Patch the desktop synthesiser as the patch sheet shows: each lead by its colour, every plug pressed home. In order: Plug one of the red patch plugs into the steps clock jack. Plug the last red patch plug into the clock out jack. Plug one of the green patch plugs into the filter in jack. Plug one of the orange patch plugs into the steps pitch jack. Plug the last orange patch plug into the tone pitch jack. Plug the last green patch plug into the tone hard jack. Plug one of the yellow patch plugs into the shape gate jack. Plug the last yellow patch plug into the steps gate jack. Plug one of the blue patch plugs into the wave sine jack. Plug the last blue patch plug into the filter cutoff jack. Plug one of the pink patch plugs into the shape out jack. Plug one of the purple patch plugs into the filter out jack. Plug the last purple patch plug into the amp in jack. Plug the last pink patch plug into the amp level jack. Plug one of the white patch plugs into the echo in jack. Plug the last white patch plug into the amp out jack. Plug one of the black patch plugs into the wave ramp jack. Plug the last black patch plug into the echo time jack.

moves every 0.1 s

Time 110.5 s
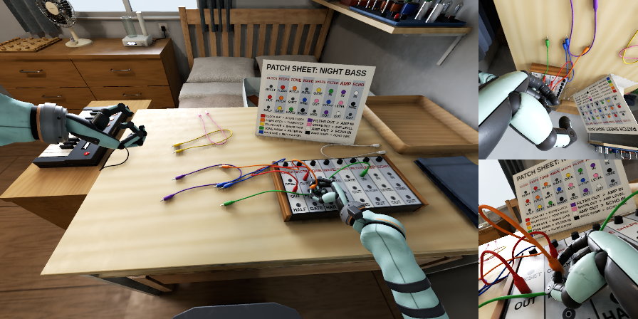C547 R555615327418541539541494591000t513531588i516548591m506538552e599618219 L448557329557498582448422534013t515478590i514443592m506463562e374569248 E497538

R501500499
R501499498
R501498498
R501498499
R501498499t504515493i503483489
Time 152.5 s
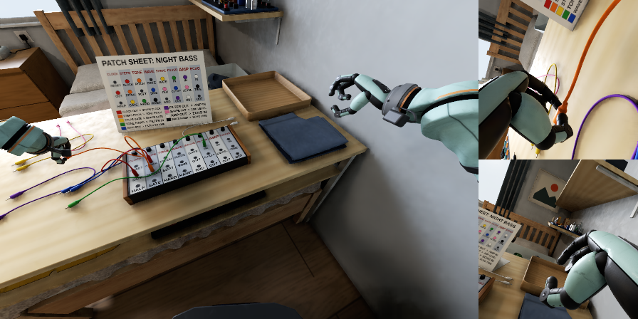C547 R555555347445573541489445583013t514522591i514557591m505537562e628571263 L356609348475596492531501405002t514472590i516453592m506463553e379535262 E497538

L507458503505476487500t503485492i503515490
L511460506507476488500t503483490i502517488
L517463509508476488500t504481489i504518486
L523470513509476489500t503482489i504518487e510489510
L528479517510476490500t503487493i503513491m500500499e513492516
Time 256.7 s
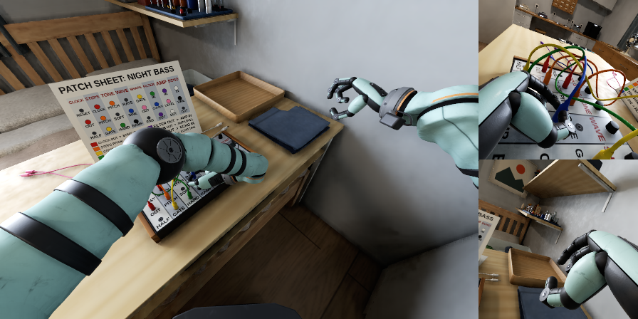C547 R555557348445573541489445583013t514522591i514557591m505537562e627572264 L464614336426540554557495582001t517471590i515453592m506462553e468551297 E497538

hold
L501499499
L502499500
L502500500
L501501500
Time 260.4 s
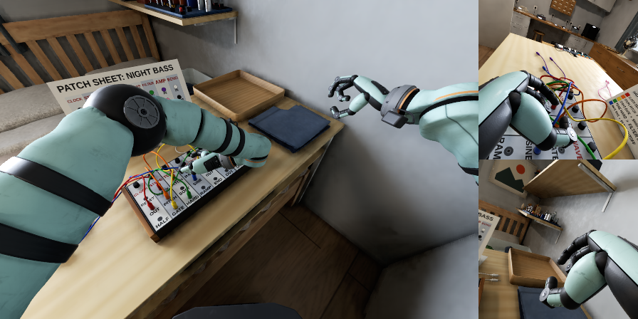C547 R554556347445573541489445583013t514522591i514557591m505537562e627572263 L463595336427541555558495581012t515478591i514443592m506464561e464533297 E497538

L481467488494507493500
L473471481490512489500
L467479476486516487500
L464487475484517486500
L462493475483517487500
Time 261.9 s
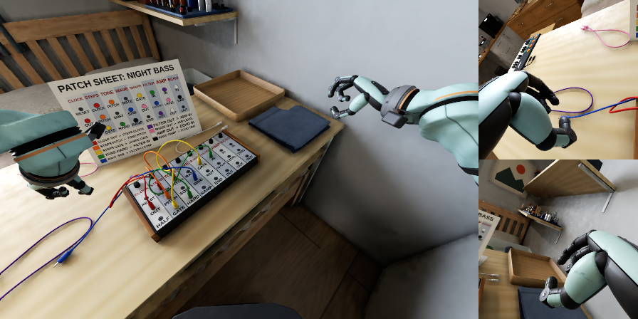C547 R555556348445573541489445583013t514522591i514557591m505537562e627572264 L413585298502600506600498505012t514478591i514443591m506463562e385510253 E497538

L482502487e485513483
L488501490498501501500e491510489
L494500495
L498499498
hold
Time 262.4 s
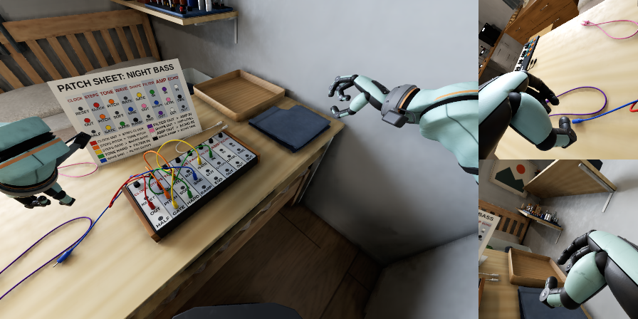C547 R555556348445573541489445583013t514522591i514557591m505537562e627571264 L407586293502600499600498501012t514478591i514443591m506463562e380514247 E497538

hold
hold
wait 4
L499501499
L494511498496503502500
L485529496490509504500
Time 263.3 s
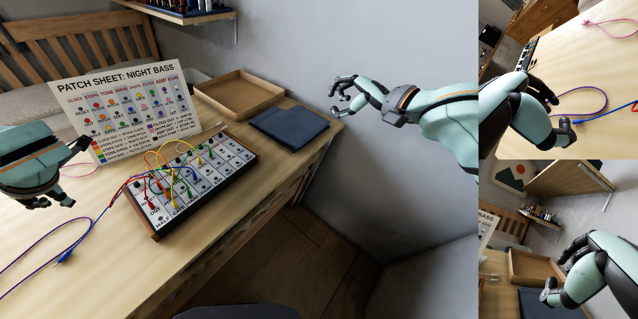C547 R555556348445573541489445583013t514522591i514557591m505537562e627572264 L406588293500600497600500499012t514478591i514443591m506463562e380514248 E497538

L476546490483514505500e499517516
L470557482479517506500e497523517
L469559474478519505500e498526516
L474551470479517504500e496525512
L481535475484513502500
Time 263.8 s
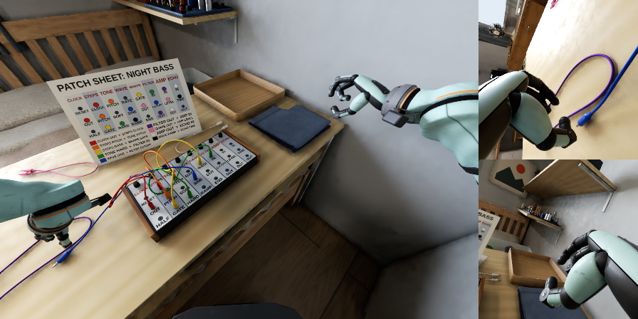C547 R555556347445573541489445583013t514522591i514557591m505537562e627571263 L391617281485591461595502468012t514478591i514443591m506463562e379526256 E497538

L490517485492507500500
L498504494
hold
hold
hold
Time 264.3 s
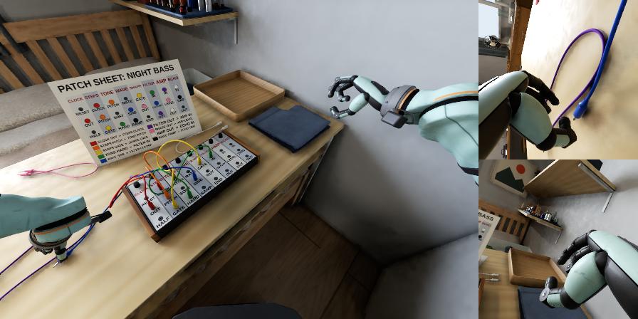C547 R555556348445573541489445583013t514522591i514557591m505537562e627572264 L388622278482588456593500462012t514478591i514443591m506463562e378528257 E497538

L502501499500503501500
L504503499499505501500
L504505499499505501500
L504508499499504501500
L503510498499503500500
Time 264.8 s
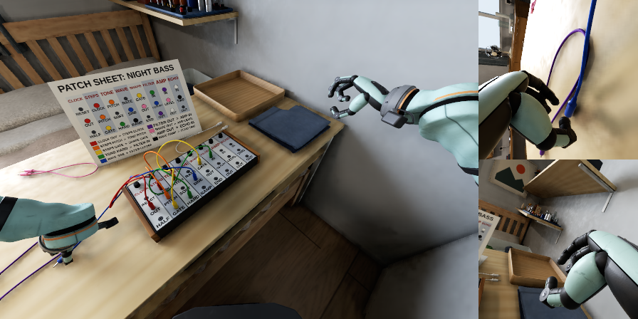C547 R555556348445573541489445583013t514522591i514557591m505537562e627572264 L390626278477587456589500455012t514478591i514443591m506463562e380530261 E497538

L501510499
L500508499
L500505499
L500502499
L500500500
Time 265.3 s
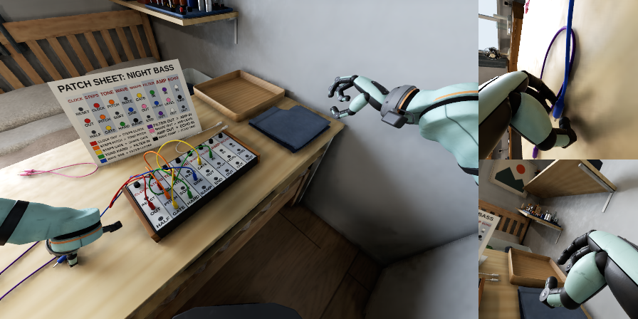C547 R555556348445573541489445583013t514522591i514557591m505537562e627572264 L390630278477587456589500454012t514478591i514443591m506463562e381533264 E497538

hold
L500499499
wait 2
L499499499t500497500i500503500
L497499500t500495500i500505500
L497499500
L498499500i500505500
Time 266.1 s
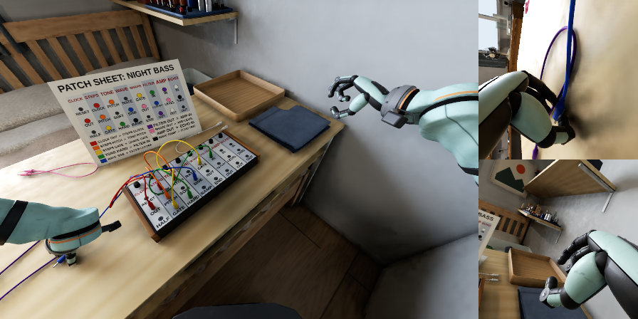C547 R555556348445573541489445583013t514522591i514557591m505537562e627572264 L389630278477587456589500454006t514474591i515447592m506463562e380533263 E497538

Li501505500
Lt500499500i501505500
Lt500498500i501505500
Lt500499498i500504498
Lt501490495i502511494m500500498
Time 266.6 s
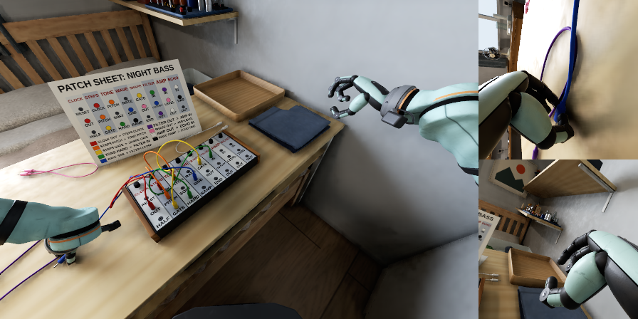C547 R555556348445573541489445583013t514522591i514557591m505537562e627572264 L389630278477587456589500454003t514473590i515452592m506463562e380533263 E497538

Lt503483490i504517488m500500497
Lt503481489i504518487
Lm500500497
hold
Lm500500497
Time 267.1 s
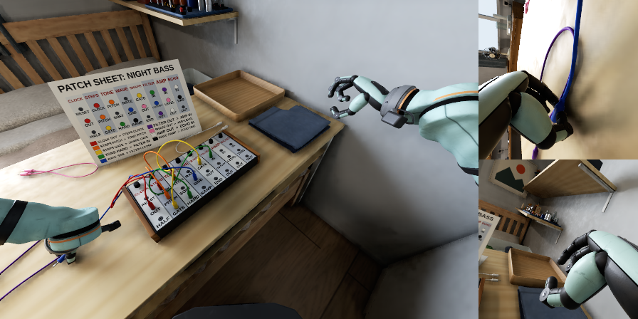C547 R555556348445573541489445583013t514522591i514557591m505537562e627572264 L389630278477587456589500454000t515471589i516453591m506463558e380533263 E497538

L501490500t502486493i503514491
L501477500t501491496i502511494m500500497
L502460501502498500500t501492497i502509495
L503445501505496498500t501490496i502511494m500500498e486479458
L504437501509493496500t501488494i501513492m500499498e482489444
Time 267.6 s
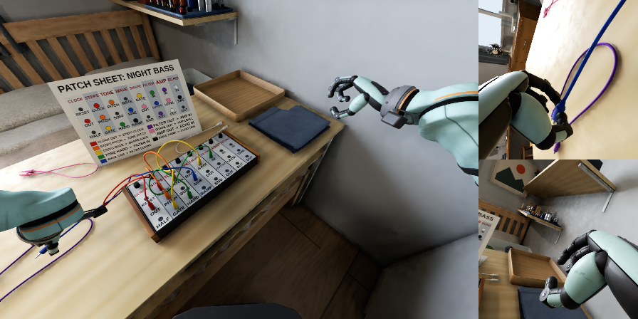C547 R555556348445573541489445583013t514522591i514557591m505537562e627572263 L391610279481590460591500458001t514471589i517453592m506463554e377525251 E497538

L504435501513490495500t502486493i501514491
L506436505515488494500t503484492i502516489
L510437510515488495500t503483491i503517488
L517445518515488496500t504482490i504518487
L526454527516488496500
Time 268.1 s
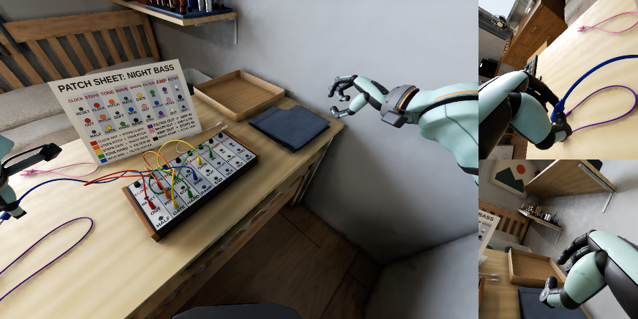C547 R555556348445573541489445583013t514522591i514557591m505537562e627572264 L398578287497599487598500479000t514470589i516453592m506462553e373523232 E497538

L534467536517488497500
L539482541517488498500
L542494543517488498500
L543502544517489498500e531488555
L544504543518489499500
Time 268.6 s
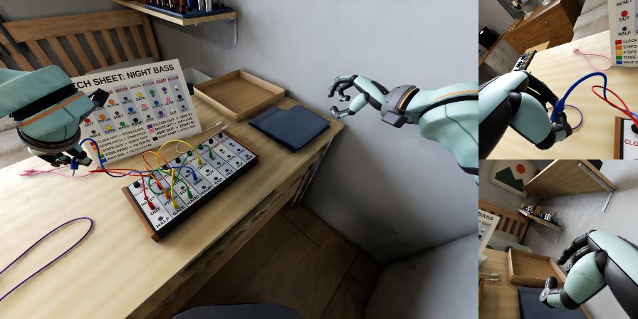C547 R555556348445573541489445583013t514522591i514557591m505537562e627572264 L419572312499598518600501502000t514470589i516453592m506462553e385512257 E497538

L546503540519489500500
L549502537519489501500
L552501535518489501500
L554500533518489502500e561499540
L556498530518489503500e570497533
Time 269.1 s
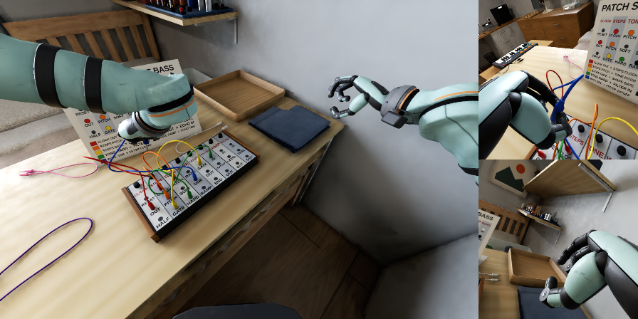C547 R555556348445573541489445583013t514522591i514557591m505537562e627572263 L447573334487587548597501525000t514470589i516453592m506462553e413511284 E497538

L557498528518489504500e575499525
L558502526518489505500e581506519
L555512524517489505500e580518514
L549525522517489506500t503484492e575535511
L538540518517489507500
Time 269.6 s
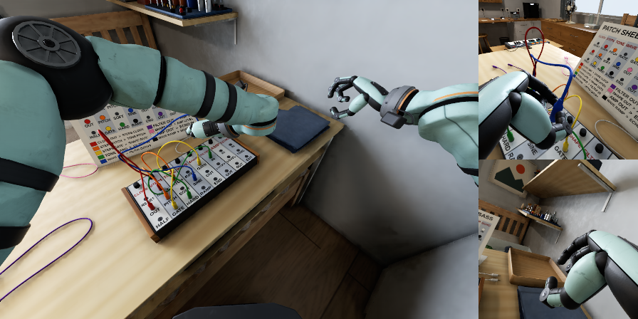C547 R554556348445573541489445583013t514522591i514557591m505537562e627572263 L475581349464565566588501547000t514470589i516453592m506462553e455519295 E497538

L525554513516489508500
L514555507514491507500
L508548503511494505500e528564494
L504536501507497503500e516554493
L502527499e508540494
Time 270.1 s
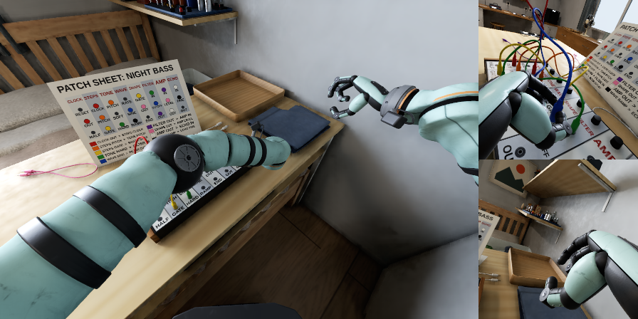C547 R554556347445573541489445583013t514522591i514557591m505537562e627572263 L482606353448548571581500559000t514470588i516453592m506462553e476551293 E497538

L500516499
L499506499t502486493i504516488
Lt501490496i502513492m500500499
Lt501494498i502509494
hold
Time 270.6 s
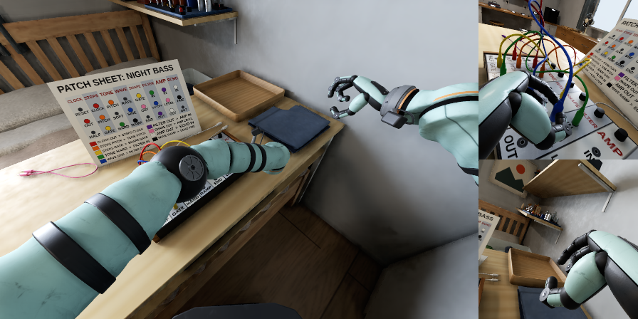C547 R554556347445573541489445583013t514522591i514557591m505537562e627572263 L482610353449548571581500558000t513471589i517453592m506462552e477557293 E497538

hold
Li501509495
L497498499
hold
hold
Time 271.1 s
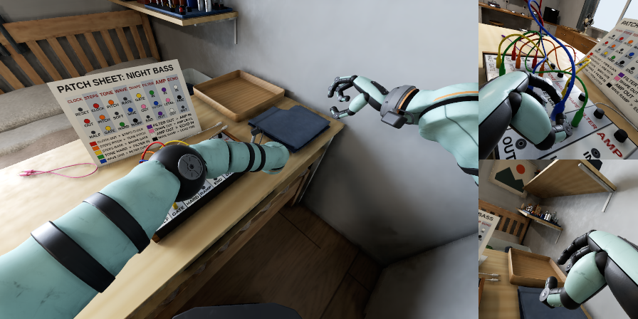C547 R554556347445573541489445583013t514522591i514557591m505537562e627572263 L481609354449548572581500558000t513471589i519454592m506462552e476556293 E497538

hold
hold
L500500499
L500502500
L500503501499500500500
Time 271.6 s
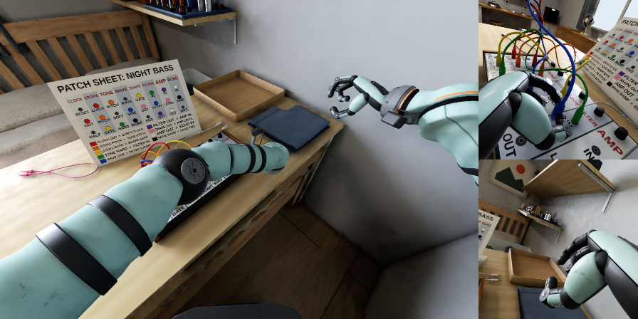C547 R554556347445573541489445583013t514522591i514557591m505537562e627572263 L482611354449548571581500558000t513471589i519454592m506462552e477558292 E497538

L501503502499500499500
L501502501
L500501500t503492497m500500501
hold
hold
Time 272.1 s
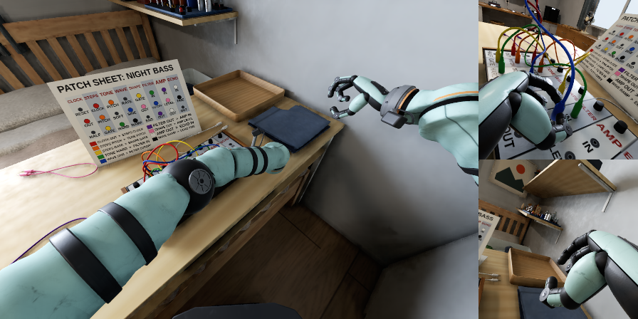C547 R554556347445573541489445583013t514522591i514557591m505537562e627572263 L483612355449549571581500558001t514471589i519454592m506462553e479562290 E497538

hold
hold
L497499498
L496500498499500500500
L496500498
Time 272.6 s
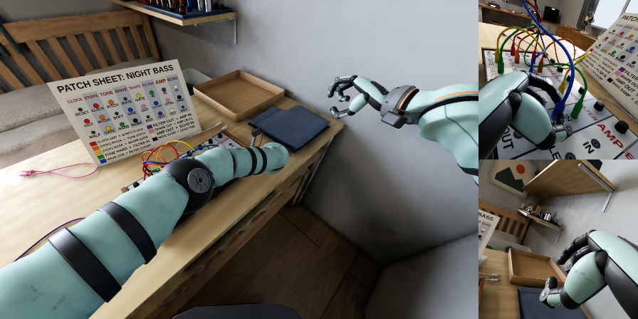C547 R554556347445573541489445583013t514522591i514557591m505537562e627572263 L482613355449549570581501558001t514471589i519454592m506462553e479562291 E497538

L496500498
L496501498
L497501498
hold
Lt503489495i499510493
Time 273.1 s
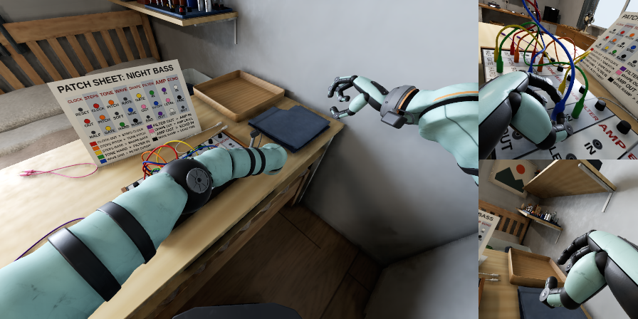C547 R554556348445573541489445583013t514522591i514557591m505537562e627572264 L481614355449549570581501558001t515471589i519454592m506462553e478562291 E497538

L498500498t503487494i499512492
L499500499t503486493i500513491
Lt502490496i501510494m500500499
hold
Lt503488495i502512493
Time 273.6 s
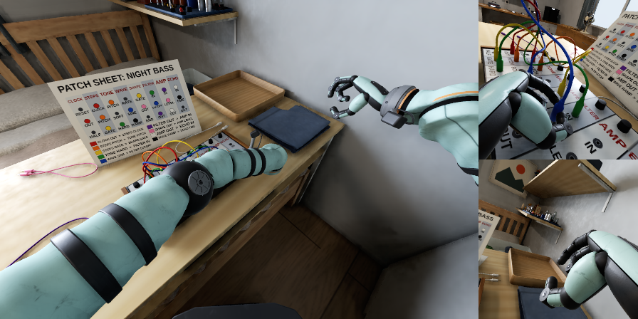C547 R554556348445573541489445583013t514522591i514557591m505537562e627572264 L482614355449550570581501558000t515471589i517454591m506462552e479563290 E497538

Lt503489495i501511493
Lt503491496i501509495
Lt502489495i502511494
Lt503487493i503512492m500500501
L499499498t503485492i503514491
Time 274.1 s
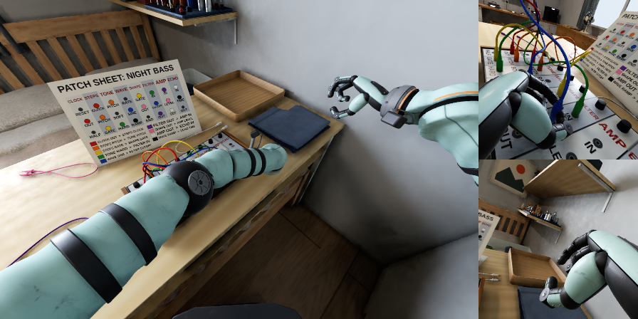C547 R554556348445573541489445583013t514522591i514557591m505537562e627572264 L482614355449550570581501558000t515470589i516454591m506462552e479563290 E497538

Lt503485492i503515490
Lt501489495i502510494
Lt501490496i502510495
Lt501490495i502510494
Lt501489494i502511493
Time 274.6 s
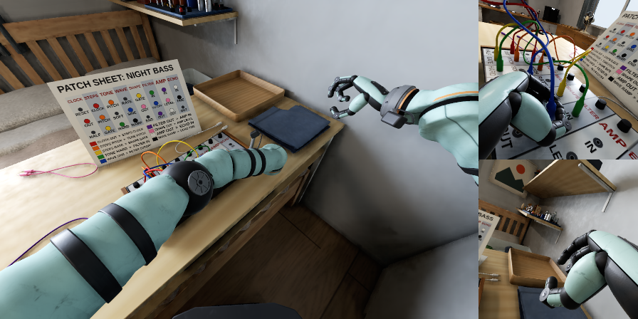C547 R554556347445573541489445583013t514522591i514557591m505537562e627572263 L482614355449550570581501558000t515466589i516459590m506462553e479563290 E497538

hold
Lt501488494i502511492
Li502512492
hold
Lt501488493
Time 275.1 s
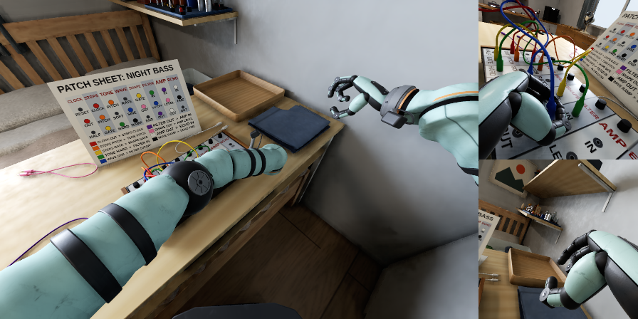C547 R554556347445573541489445583013t514522591i514557591m505537562e627572263 L482614355449550570581501558000t515466590i517459591m506462553e479563290 E497538

hold
Li503513491
hold
Lt502487493
Lt502487492
hold
L498498499t501489494i502510493
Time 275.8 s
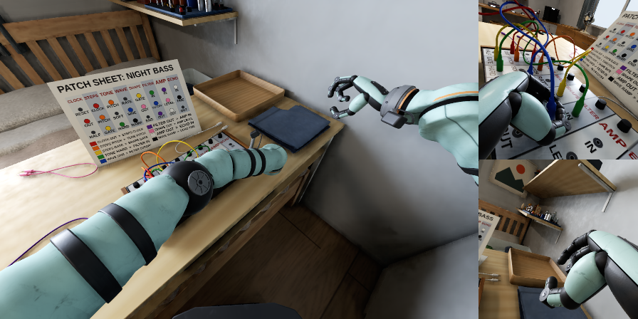C547 R554556347445573541489445583013t514522591i514557591m505537562e627572263 L482614355449550570581501558000t515466590i516459592m506462553e479563290 E497538

Lt501490495
L498499499t501491495i502508494
L497499500
L497499500
L497499500
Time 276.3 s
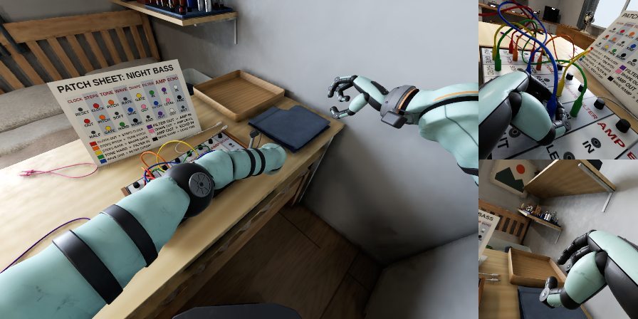C547 R554556347445573541489445583013t514522591i514557591m505537562e627572263 L481615356449550570581501558000t515466590i516458592m506462553e479564290 E497538

hold
L498499499t501490494i502510493
Lt502488493i503511492
L498497497i503512491
hold
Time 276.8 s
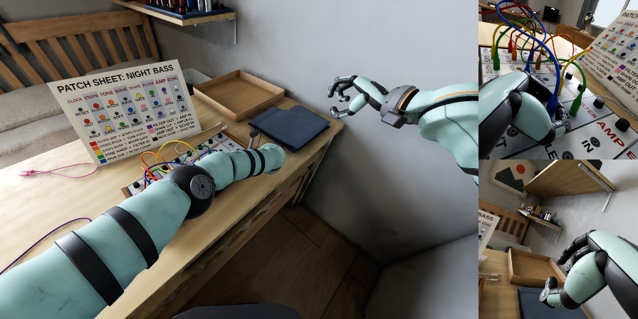C547 R554556347445573541489445583013t514522591i514557591m505537562e627572263 L481615356449549570581501558000t515466590i516458591m506462553e479564290 E497538

hold
hold
hold
L499499498498501499500t502486491i503513489
L499499499496501497500t502484490i503515488
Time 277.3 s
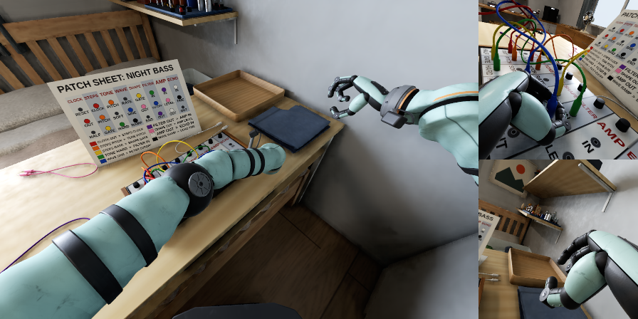C547 R554556347445573541489445583013t514522591i514557591m505537562e627572263 L481615356450551570582501558000t515466590i516458591m506462553e479564290 E497538

L498499499495501496500t503482488i504516486
L498499498494501496500
L498498498494501496500
L499498498493501495500
L499499499494501495500
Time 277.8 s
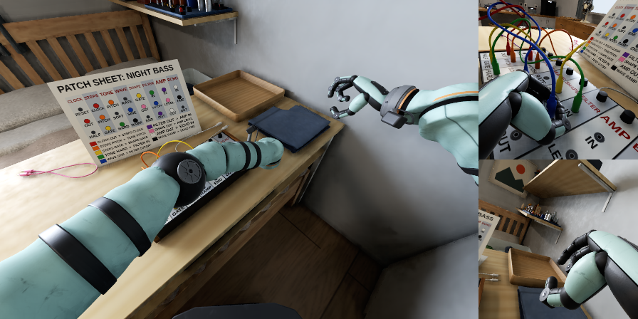C547 R554556347445573541489445583013t514522591i514557591m505537562e627572263 L481615356456562564583501556000t515465590i516458591m506462553e475560293 E497538

L499499498495501496500
L498499498495502497500
L499499498495502497500
L499499498496501497500i504517485
L499499499497501498500t503484489i504516487
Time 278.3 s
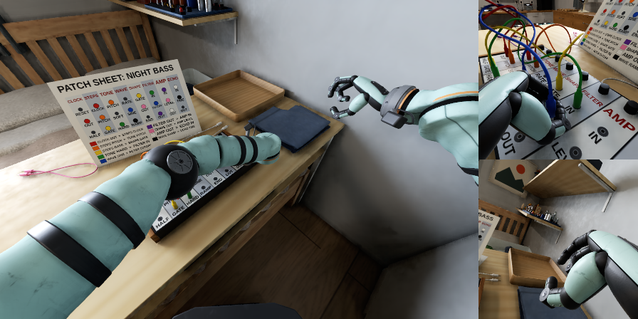C547 R554556347445573541489445583013t514522591i514557591m505537562e627572263 L481616356462571560584500554000t515465590i516458591m506462553e472557294 E497538

L499500499498501499500t502487492i503513490
L499500498498501499500
hold
hold
L499498498499500499500
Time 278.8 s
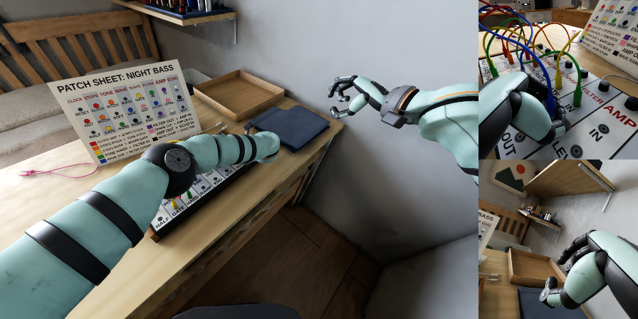C547 R554556347445573541489445583013t514522591i514557591m505537562e627572263 L482617356463573558585501553000t515465590i516458592m506462553e472557295 E497538

L499498498497500498500
L498499498495500497500
L498499498495500496500
L498499498495500496500
L499499497495500497500
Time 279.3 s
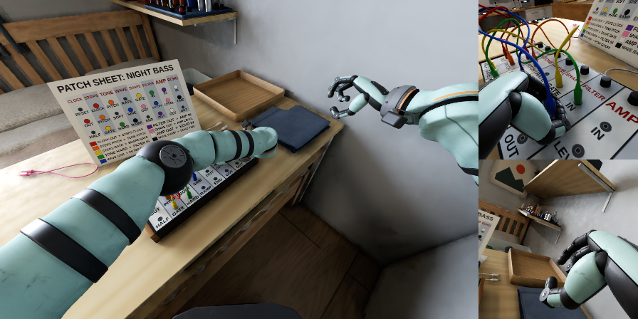C547 R554556347445573541489445583013t514522591i514557591m505537562e627572263 L482617356468580552585500553000t515465590i516458592m506462553e470556295 E497538

L499499497496500498500t502486491i503514489
L499499497496500498500t502485490i504515488
L499500497t503483488i504517486
L499501497499500499500t503482487i504517485
L499501497499500499500
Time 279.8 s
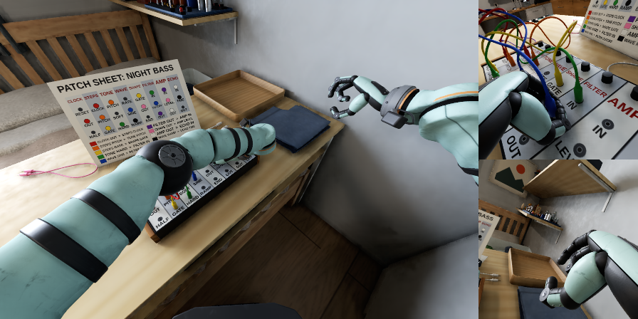C547 R554556347445573541489445583013t514522591i514557591m505537562e627572263 L482618355471583547585500553000t515465590i516458592m506462553e470556295 E497538

L499502498
L500502498
L500501497
L499501497
hold
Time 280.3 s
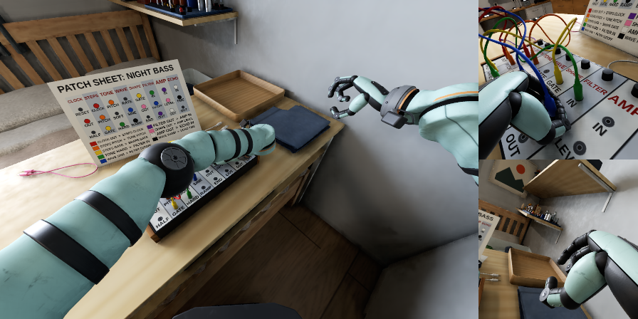C547 R554556347445573541489445583013t514522591i514557591m505537562e627572263 L482619356471584546585500553000t515465590i516458591m506462552e471557295 E497538

hold
hold
hold
hold
hold
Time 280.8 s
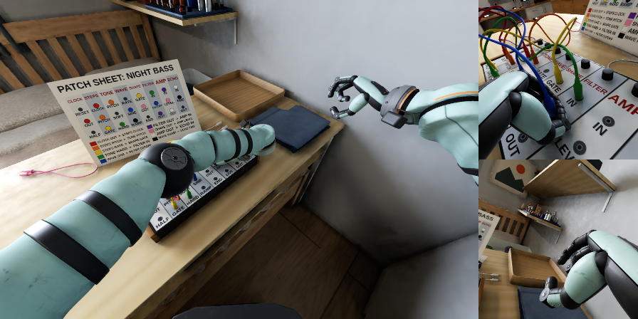C547 R554556347445573541489445583013t514522591i514557591m505537562e627572263 L482619355471584546585500553000t515465590i516458591m506462552e471558295 E497538

L499498498
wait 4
L499498498
hold
hold
hold
Lt503483488i504516486
Lt501491494i502508492m500500502
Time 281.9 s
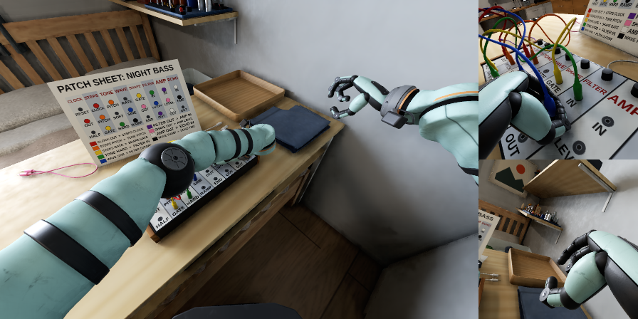C547 R554556347445573541489445583013t514522591i514557591m505537562e627572263 L482619356471584546585500553000t515465590i516458592m506462553e471557295 E497538

Lt500504500i500494498m500501506
Lt499512501i498486500
Lt499513502i498486500
Li498488500m499500504
Lt500504500i499493500m499500504
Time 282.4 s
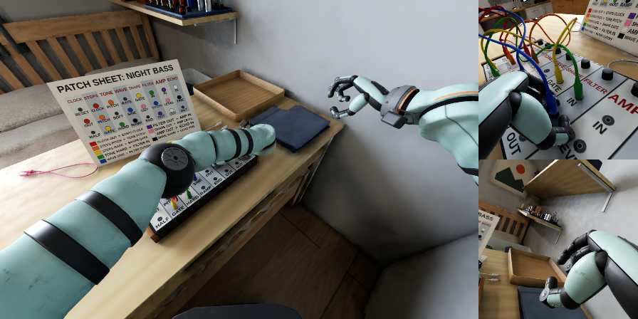C547 R554556347445573541489445583013t514522591i514557591m505537562e627572263 L482619355471584546585501553011t514476591i514444591m506463558e471557295 E497538

Li499498500m499500505
Li500502500m500500506
Lm500500506
L497499499502500501500m500500506
L497498497506500503500
